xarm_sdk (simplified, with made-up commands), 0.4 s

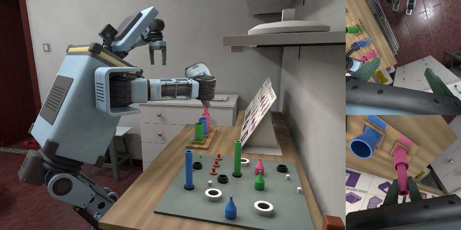R 637 -123 168, 40 -6 -91, 15 99 0, 23. L 484 120 403, 0 0 -100, 0 100 0, 110. Base. Camera -384 -1179 476, 58 78 -24, 80 -60 -3
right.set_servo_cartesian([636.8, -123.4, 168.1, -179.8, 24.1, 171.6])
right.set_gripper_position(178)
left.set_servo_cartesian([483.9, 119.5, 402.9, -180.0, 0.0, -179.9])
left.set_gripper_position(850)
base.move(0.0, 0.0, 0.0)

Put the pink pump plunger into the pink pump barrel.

right.set_servo_cartesian([637.0, -123.6, 136.4, -179.9, 24.1, 171.6])
right.set_gripper_position(0)
left.set_servo_cartesian([484.0, 119.6, 402.6, -180.0, 0.0, -179.9])
base.move(-0.1, 0.1, 0.0)
